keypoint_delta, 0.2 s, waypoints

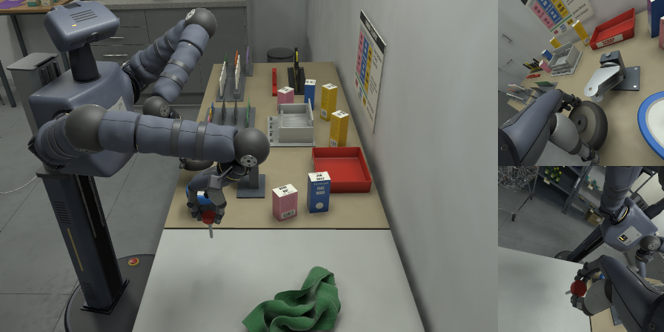R -110 617 744, 0 100 1, -87 0 49, 25, tips 15 25 124, 25 65 126, 6 66 125, -10 43 56, -22 42 51. L -182 711 1135, 0 100 0, -76 0 -65, 96, tips 15 11 123, 21 -102 125, 4 -102 125, -12 -99 122, -27 -98 106. Base. Camera 801, -2 55 84, 100 3 0

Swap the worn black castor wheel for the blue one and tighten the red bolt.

R499500501488499506514499492t502521493i498487496m500491496r500499500l500500500 L495471500506499516495499487t501486503i500504501m500501500r500500500l499499499 B500500500
